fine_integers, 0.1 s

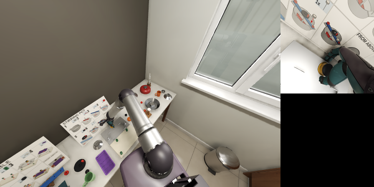R 575 174 34, -28 -12 -95, 88 37 -30, 58, tips 15 11 125, 24 82 126, 7 85 127, -10 40 66, -22 39 60. Base. Camera 17 117 989, 63 -32 -71, -46 -89 0
57496,17441,3377,-16298,-24548,3831,5760,1527,1060,12454,2353,8165,12575,660,8475,12675,-980,4011,6638,-2151,3936,5989,0,0,0

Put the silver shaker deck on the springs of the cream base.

57505,17443,2821,-16257,-24476,3901,5848,1478,1044,12456,2357,8265,12567,648,8393,12587,-990,3988,6592,-2090,3960,5954,12,3,-3
